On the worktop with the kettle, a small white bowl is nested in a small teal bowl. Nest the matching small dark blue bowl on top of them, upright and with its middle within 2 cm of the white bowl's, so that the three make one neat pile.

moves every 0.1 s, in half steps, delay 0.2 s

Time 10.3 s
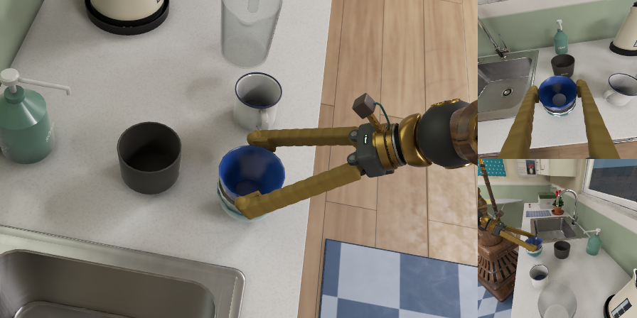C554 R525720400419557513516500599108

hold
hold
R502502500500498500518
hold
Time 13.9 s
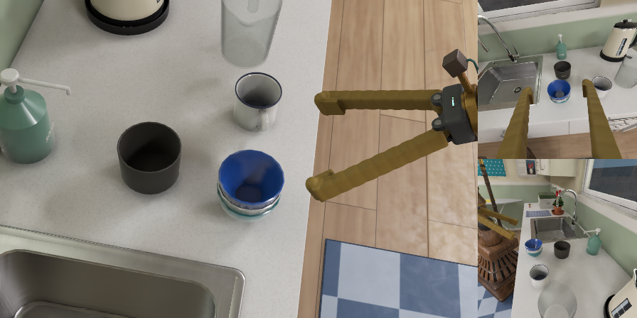C554 R547692397419558512515500599140

done
